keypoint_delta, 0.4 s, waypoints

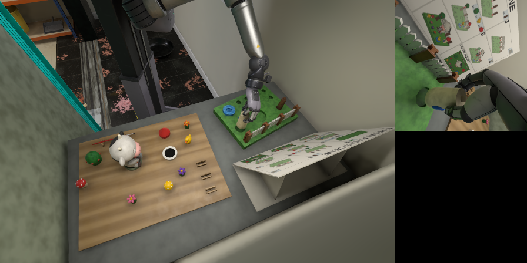R 196 585 447, -32 95 -7, 19 -1 -98, 31, tips 13 16 105, 20 60 105, 6 59 105, -9 36 47. Base. Camera 702, 1 84 54, 100 -1 0

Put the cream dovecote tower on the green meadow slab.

R500517501503500486497500515t501515497i499491498m500493498r500500500 B500500500
